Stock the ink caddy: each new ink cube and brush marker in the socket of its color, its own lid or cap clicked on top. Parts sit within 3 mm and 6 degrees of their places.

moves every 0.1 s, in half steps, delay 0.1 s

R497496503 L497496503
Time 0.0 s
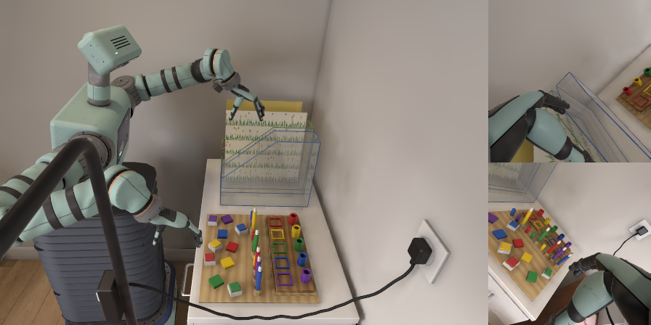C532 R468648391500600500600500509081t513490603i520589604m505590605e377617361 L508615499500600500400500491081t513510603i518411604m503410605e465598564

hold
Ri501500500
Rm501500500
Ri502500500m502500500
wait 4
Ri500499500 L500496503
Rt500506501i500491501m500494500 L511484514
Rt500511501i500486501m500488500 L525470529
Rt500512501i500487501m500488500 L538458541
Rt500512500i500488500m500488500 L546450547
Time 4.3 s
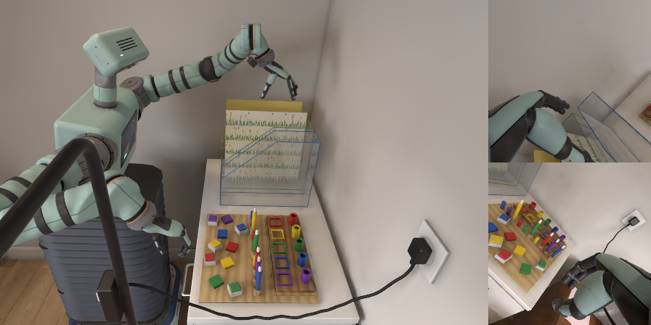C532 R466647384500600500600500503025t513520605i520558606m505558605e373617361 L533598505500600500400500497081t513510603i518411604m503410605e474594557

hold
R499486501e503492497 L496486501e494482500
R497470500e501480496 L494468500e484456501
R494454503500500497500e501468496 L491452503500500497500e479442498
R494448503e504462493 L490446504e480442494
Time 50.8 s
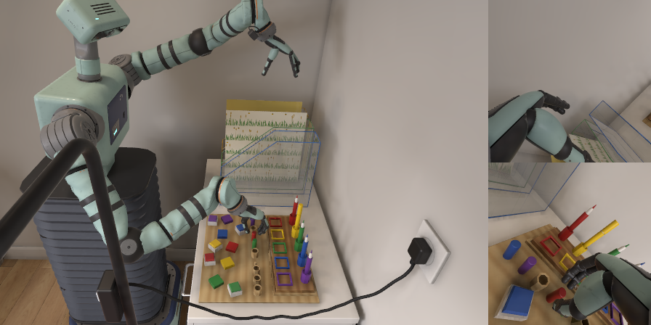C532 R518689444504600500600496503023t513521604i520557605m506557605e434661400 L532579505500600500400500497081t513510603i518411604m503410605e465570555

R497510500t500505500i500496500m500495500
Rt500504500i500496500m500495500
Rt500504500i500496500m500494500
Rt500504500i500496500m500494500
R499492501t500505500i500496500m500494500
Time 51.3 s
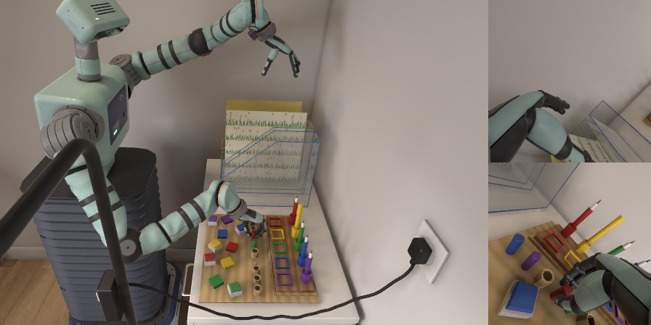C532 R517692444504600500600496503010t513528605i520551605m506549606e433662400 L532579505500600500400500497081t513510603i518411604m503410605e465570555

R500470503t500499500i500495500m500500499e514490497
R506446506t500504498i499499499m499497498e525484500
R525432514t501508497m499496498e544478516
R545428526500502500500t501507498m500497499e562470532
R556430532
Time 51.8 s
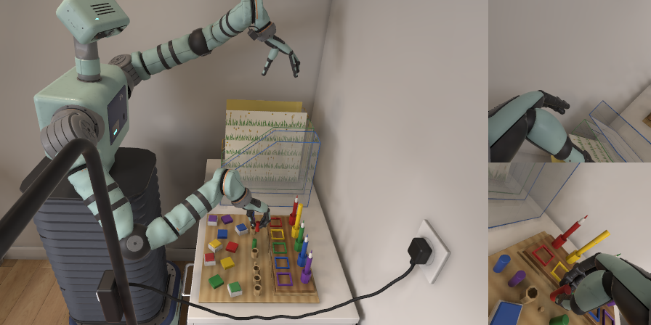C532 R523679447504600500600496503008t513529604i520550605m505548606e442657403 L532579505500600500400500497081t513510603i518411604m503410605e465570555

R560432536t500504499i500498500
R562432535499500499500
R560432533t499505499
R560432533i499497499
R558436533t500506498m499496498
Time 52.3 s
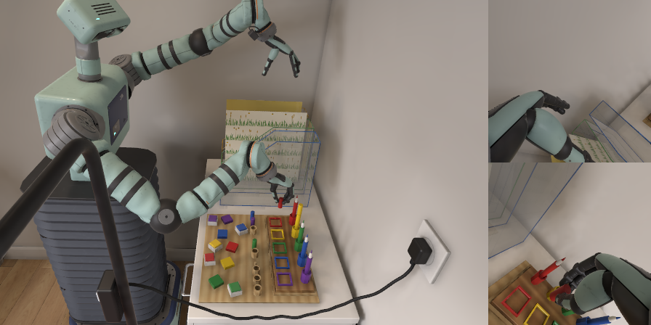C532 R541661456504600500600497502008t513528605i520550605m506548606e459644416 L533579505500600500400500497081t513510603i518411604m503410605e465570555

R549450530
R539468523
R527488516m500497499
R513504507
R503506503t500505499
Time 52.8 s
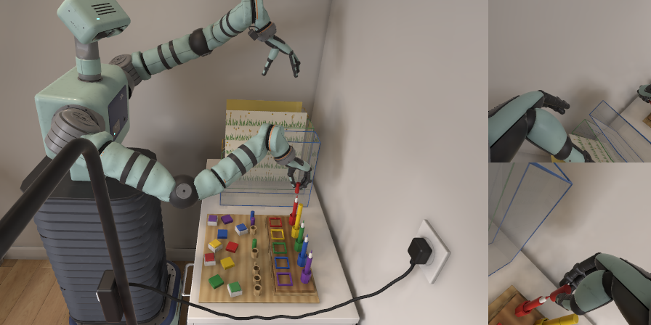C532 R551655462504600500600496502007t513529604i520550605m505548606e466634424 L533579505500600500400500497081t513510603i518411604m503410605e465570555

Ri500498500
R497498500
hold
R497500500t499505499
R497518500503500497500
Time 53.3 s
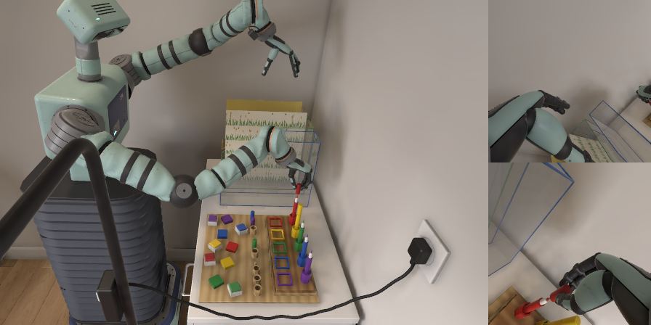C532 R552656462504600500600496502008t513528605i520550606m505548606e466635424 L532579505500600500400500497081t513510603i518411604m503410605e465570555

R496536499504500496500
R496536499
R497530500501500499500t500504499i500499499m500498499
R497514500t500501500i500499500m500499500
R496502501t500499500i500501500m500501500
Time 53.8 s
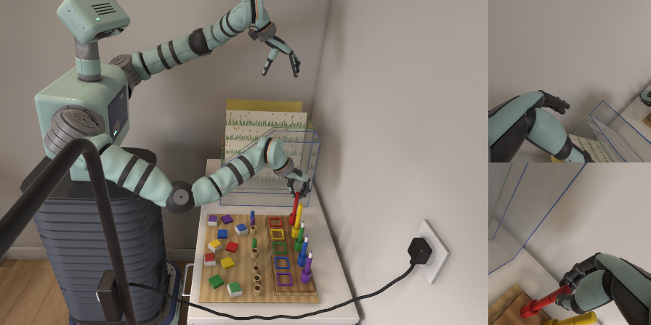C532 R552664462506600502600494502008t512528605i520550605m505548606e464639422 L533579505500600500400500497081t513510603i518411604m503410605e465570555

Rt500499500i500502500m500501500
Rt500498500i500502500m500502500
Rt500497500i500503500m500503500
Rt500495500i500505500m500507500
Ri500505500m500507500
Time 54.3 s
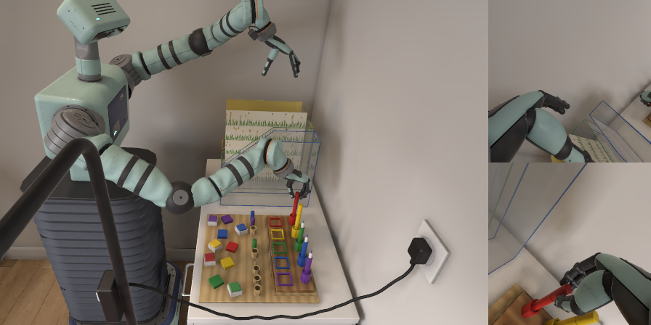C532 R552664462506600502600494502016t512524605i520553605m505552606e463639422 L533579505500600500400500497081t513510603i518411604m503410605e465570555

hold
hold
Rt501500500
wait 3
R494468500
R486444500t500498500i500501500m500501500
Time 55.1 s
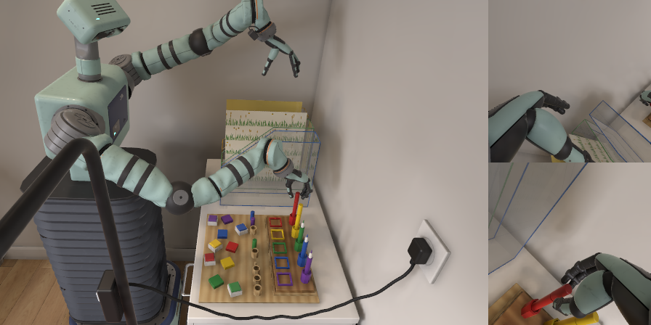C532 R551662462506600502600494502022t513522605i520557606m505557606e464639422 L533579505500600500400500497081t513510603i518411604m503410605e465570555

R463456500i500502500
R438482499
R428522498499500501500
R425558498497500503500e455552471
R425574498
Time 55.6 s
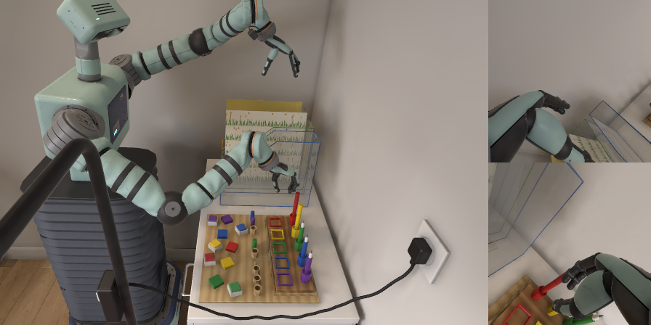C532 R536663461506600501600494502026t513520605i520559606m505558606e456648416 L532579505500600500400500497081t513510603i518411604m503410605e465570555

R428576498
R429572499499500501500
R435568499497500503500
R452556499
R469542500
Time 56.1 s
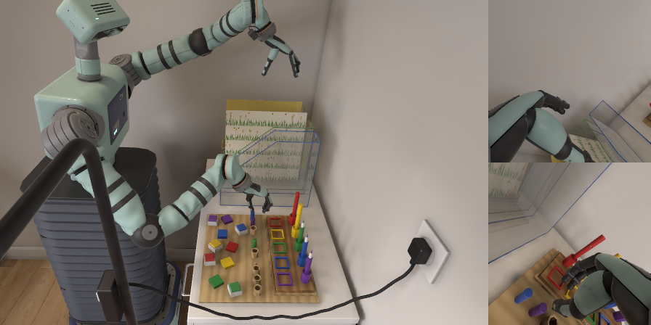C532 R519682461505600500600495502026t513520605i520559606m505558606e441661411 L532579505500600500400500497081t513510603i518411604m503410605e465570555

R484522501
hold
R499498501501500501500
hold
R497498500
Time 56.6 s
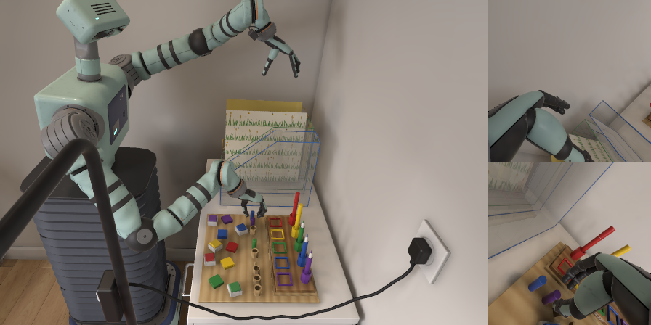C532 R517686461504600500600496502026t513520605i520559606m505558606e439662410 L533579505500600500400500497081t513510603i518411604m503410605e465570555

R497510500
R500524500t500505500i500496500m500496500
R500526500t500507500i500494500m500493500
R499522501i500494500
Rt500506500i500494500m500493499
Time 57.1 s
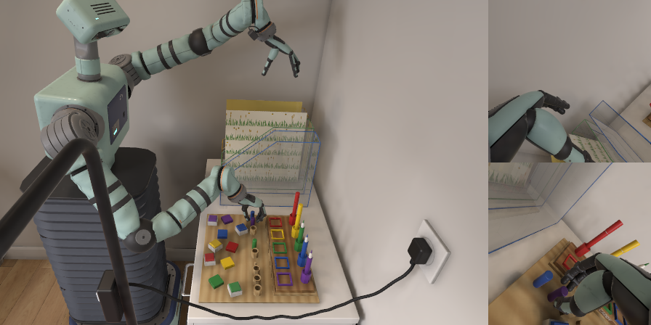C532 R517692461504600500600496502015t513526605i520554606m505552606e438663410 L533579505500600500400500497081t513510603i518411604m503410605e465570555

R497500500t500506500i500494500m500493499
Rt500506500i500494500m500494500
Rt500501499i500493499m500499499
R499492501t500506498i499497499m500497498
R500470500t501509497m500496498
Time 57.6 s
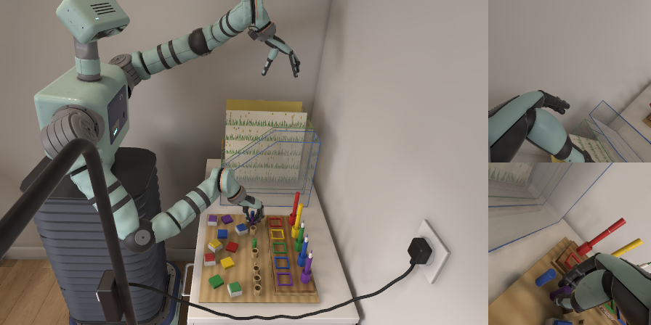C532 R517692461504600500600496502008t512527605i521547606m506548606e438663410 L532579505500600500400500497081t513510603i518411604m503410605e465570555

R503444494t501508498i499500499m500497499
R516436473i499498499e526474483
R530440448
R540444433
R545450426500500503500
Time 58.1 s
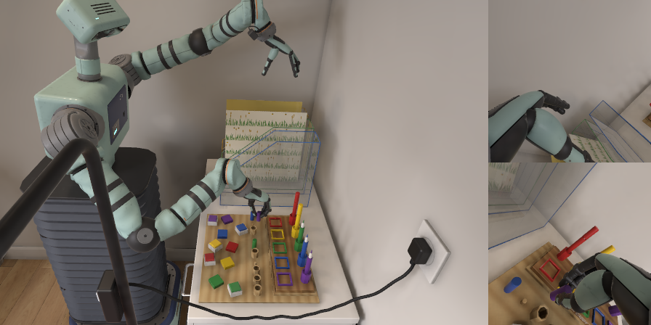C532 R522678452504600500600496502007t513529605i520549606m506548606e442658406 L532579505500600500400500497081t513510603i518411604m503410605e465570555

R548454423
R546454424
R546454424t500507498m499496498
R546454424t500508498i499496499
R546452424
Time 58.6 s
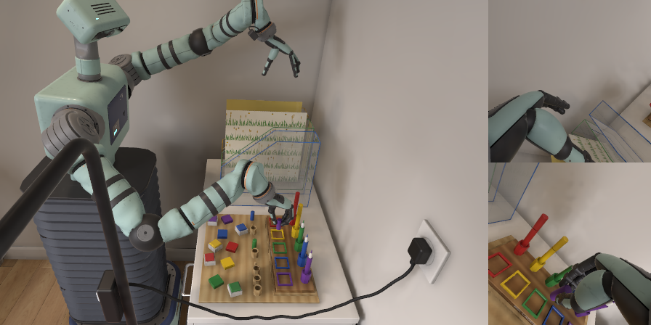C532 R537665429503600500600497503007t513529605i520549606m505548606e449645397 L532579505500600500400500497081t513510603i518411604m503410605e465570555

R546452424
R545454426
R545456428
R539464437
R529478452
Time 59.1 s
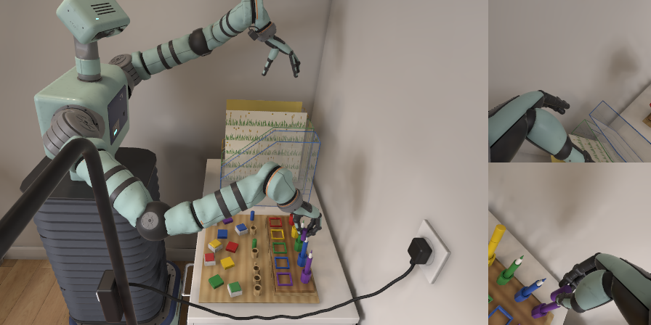C532 R550654408503600501600497503007t513529605i520549606m505548605e456632395 L533579505500600500400500497081t513510603i518411604m503410605e465570555

R517498472
R506512489
R500512497499500499500t500507498i500497499m500497499
R497502500t500506498
hold
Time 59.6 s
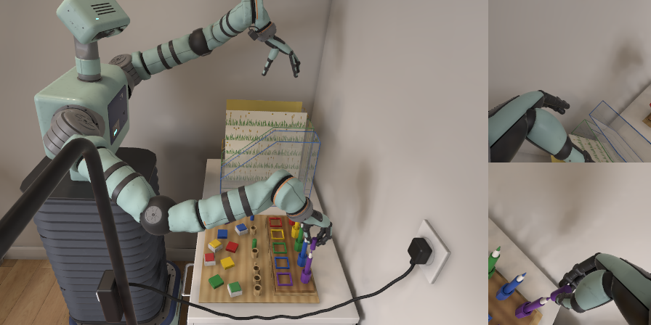C532 R553656403503600500600497503007t512529605i520549606m505548606e458630395 L533579505500600500400500497081t513510603i518411604m503410605e465570555

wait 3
R497496503
hold
R496496504
hold
R497496503
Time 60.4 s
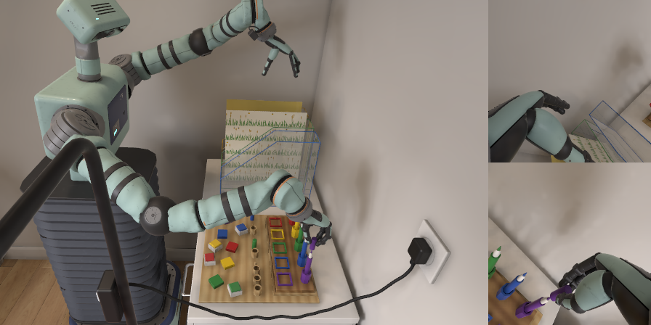C532 R553656404503600500600497503007t512529605i521549606m505548606e457631395 L532579505500600500400500497081t513510603i518411604m503410605e465570555

hold
R497506503
R497526503499500496500
R497536503
R497532503499500499500
R497520503t500503499i499499499m500498499
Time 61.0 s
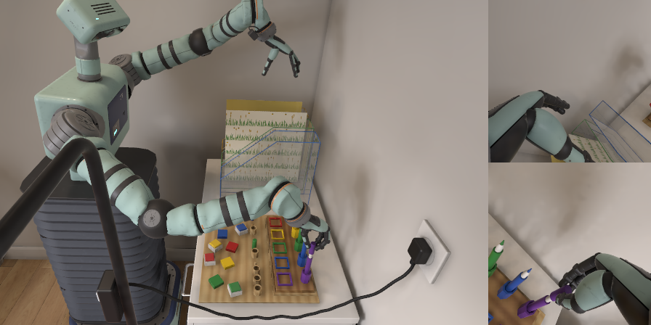C532 R553662404505600499600495503007t512529605i521549606m505548606e456634396 L532579505500600500400500497081t513510603i518411604m503410605e465570555

Rt500501500i500499500m500499500
Rt500499500i500501500m500501500
Rt500498500i500502500m500502500
Rt500498500i500503500m500503500
Rt500497500i500503500m500503500
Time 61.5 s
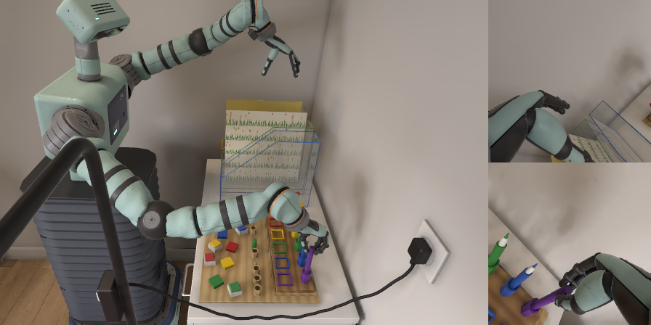C532 R553664404505600499600495503012t512526605i520551606m505550606e456635396 L532579505500600500400500497081t513510603i518411604m503410605e465570555

Rt500495500i500507500m500507500
Ri500505500
hold
hold
hold
hold
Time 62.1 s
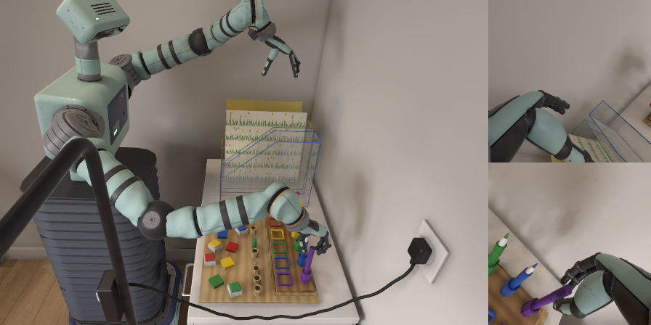C532 R553664404505600499600495503023t512522605i521557606m505557606e456635396 L533579505500600500400500497081t513510603i518411604m503410605e465570555

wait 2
R494472506
R489450511i499501500
R470460527t501498500i499502500m500501500
R451482545
R440514553
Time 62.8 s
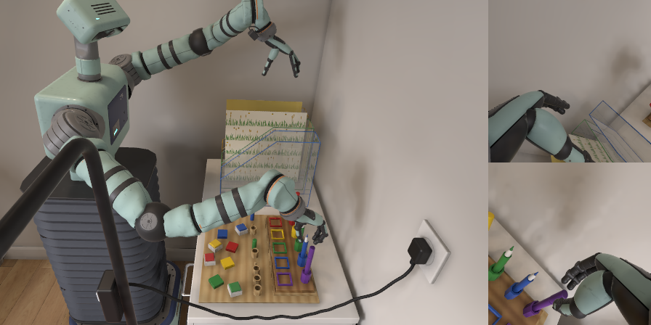C532 R548657409505600499600495503025t513521605i520558606m505558606e453636393 L533579505500600500400500497081t513510603i518411604m503410605e465570555

R436542557
R434556559
R434558559503500503500
R434556559
R436554557
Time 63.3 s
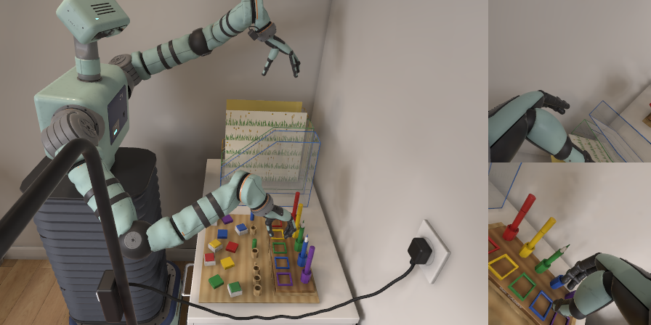C532 R532670423505600500600495502026t513520605i520558606m505558606e443647392 L532579505500600500400500497081t513510603i518411604m503410605e465570555

R441552554
R447548549
R460542536
R476532521
R489516511
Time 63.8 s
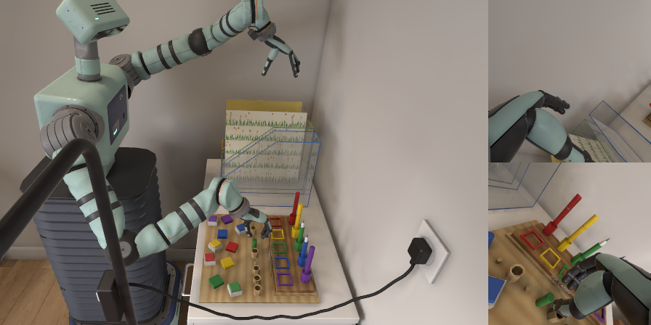C532 R518685436504600500600496502026t513520605i520558606m505558606e432659395 L532579505500600500400500497081t513510603i518411604m503410605e465570555

hold
hold
hold
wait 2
R499496499
hold
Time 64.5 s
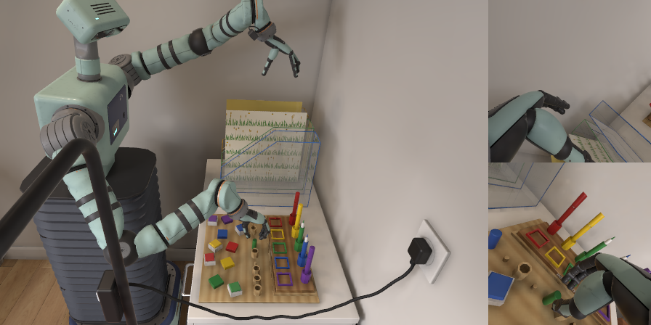C532 R518686436504600500600496503026t513520605i520558606m505558606e432659395 L532579505500600500400500497081t513510603i518411604m503410605e465570555

hold
hold
R497512503
R497526503t500505500i500496500m500496500
R499526501t500507499i500494499m500494499
R497520500i500494499m500494499
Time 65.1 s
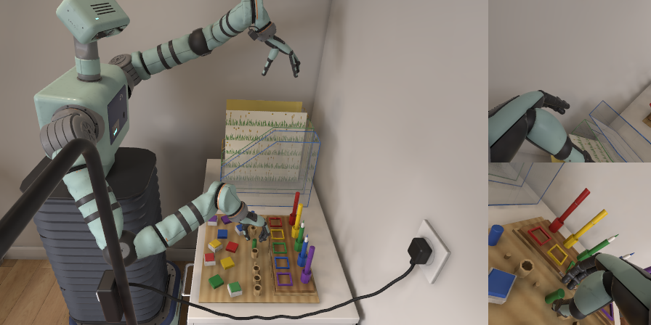C532 R518690436504600500600496503022t513522605i520557606m505556606e431660396 L532579505500600500400500497081t513510603i518411604m503410605e465570555

R496510501t500506500i500494500m500494500
Rm500495500
Rt500504500i500496500m500495500
Rt499500500i500494500m500494500
R499490501t500503499i500498499m500499499
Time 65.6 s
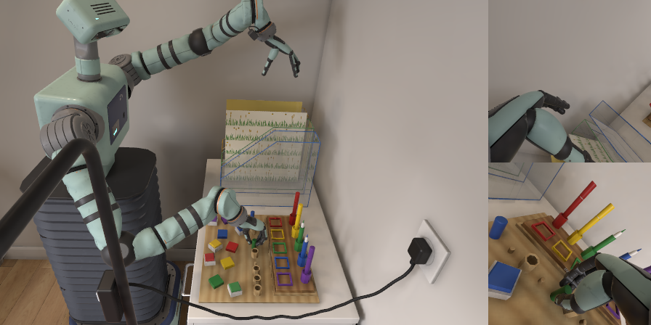C532 R518692436504600500600496503009t513528605i520550606m505549606e430661396 L532579505500600500400500497081t513510603i518411604m503410605e465570555

R501464501t500507498i500498499m500498498
R508434500t501509498
R533420499i500498499m500497499
R558416496i499497499
R572418494t500506498i499496499
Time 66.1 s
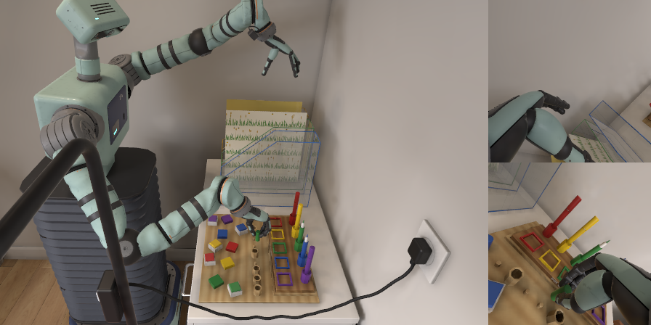C532 R523678435504600500600496503007t513529605i520549605m505549606e440655397 L532579505500600500400500497081t513510603i518411604m503410605e465570555

R576418495
R576418495
R572420494
R567434494
R558452496
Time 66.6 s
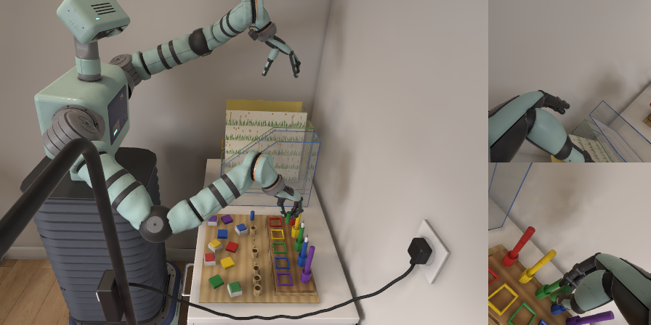C532 R545657433503600500600497503007t513529605i520549606m505549606e458638404 L533579505500600500400500497081t513510603i518411604m503410605e465570555

R538482499
R517508500
R504510499
hold
hold
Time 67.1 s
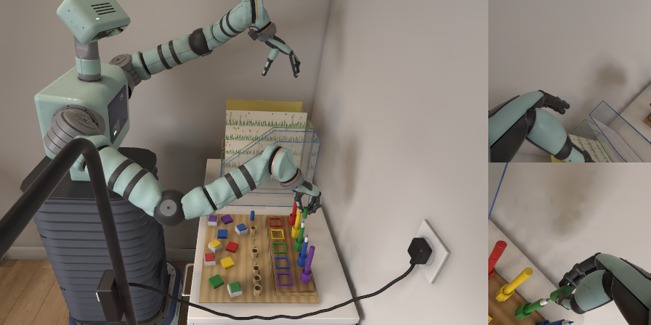C532 R553655433504600500600496503007t513529605i520549606m505549606e461635407 L533579505500600500400500497081t513510603i518411604m503410605e465570555

R496498501
R497502503
R497518503500498497500
R494534503
R494536500500500497500
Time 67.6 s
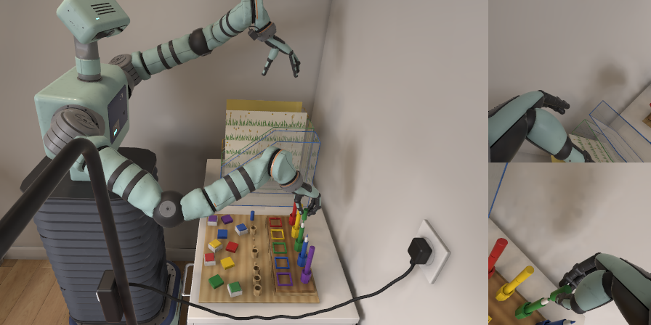C532 R552657433505600500600495503007t513529605i520549606m505549606e461636407 L532579505500600500400500497081t513510603i518411604m503410605e465569555

R496530501t501505499i499498499
R497516503t500502500i500499500m500499500
Rt500499500i500501500m500501500
Rt500499500i500501500m500502500
Rt500498500i500502500m500502500
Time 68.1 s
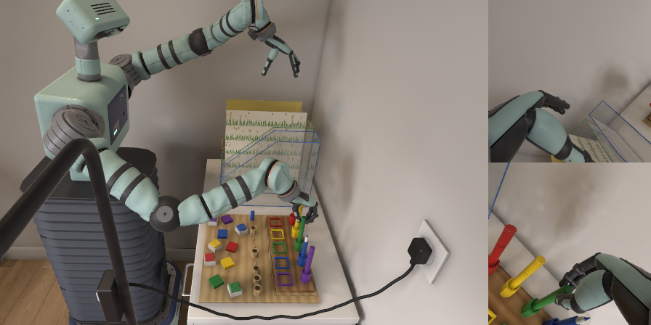C532 R552664433506600500600494503009t513528605i520550606m505549606e459639407 L532579505500600500400500497081t513510603i518411604m503410605e465570555

R497498500t500498500i500503500m500503500
Rt500495500i500506500m500506500
Rm500506500
hold
hold
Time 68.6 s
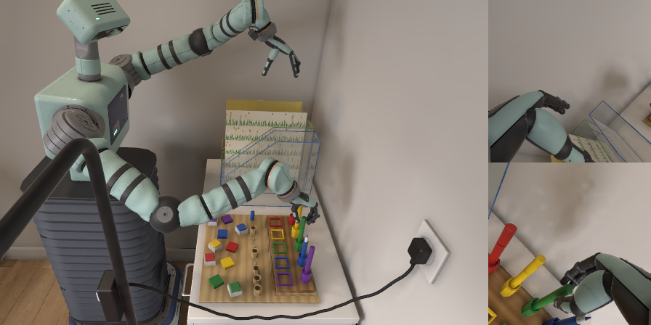C532 R552665433506600500600494503019t513523605i520555606m505555606e459639406 L533579505500600500400500497081t513510603i518411604m503410605e465570555

hold
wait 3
R496468504
R489442511t500499500i500501500
R470454529499496501500t500498500i500502500m500502500
R450480549499492501500
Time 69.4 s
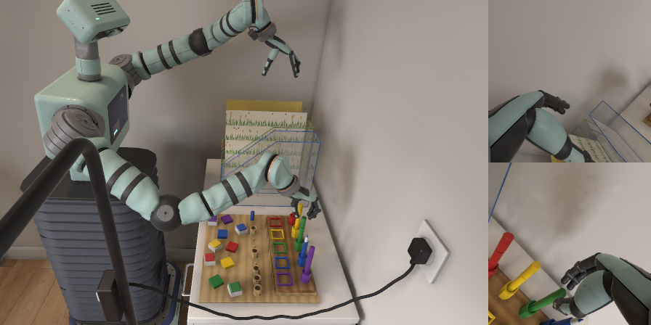C532 R551659434506600500600494503022t513522605i520557606m506557606e459638406 L533579505500600500400500497081t513510603i518411604m503410605e465569555

R438512560500488500500
R436540566501486501500
R436554566500484503500
R438558563500484503500
R438560563500484503500
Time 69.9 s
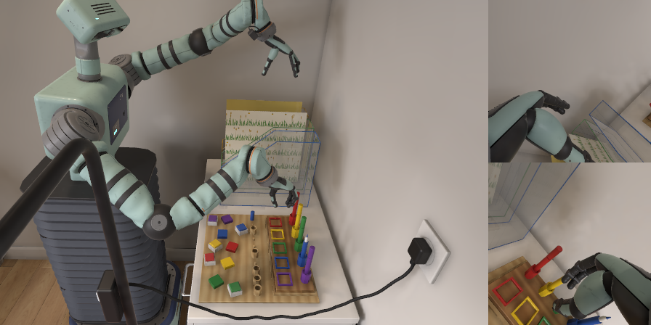C532 R534666451505600500599495516025t513521605i520558606m506559606e451650407 L532579505500600500400500497081t513510603i518411604m503410605e465570555

R438558563500486503500
R440556561501488501500
R444552554501490501500
R460542539500492500500
R477532522500496500500
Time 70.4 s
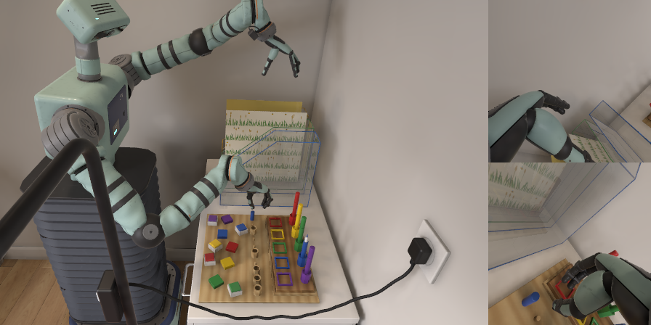C532 R519682467504600501596496527026t513521605i520558606m506559606e442660411 L532579505500600500400500497081t513510603i518411604m503410605e465570555

R489516511
hold
R497498500
hold
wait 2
R499512499
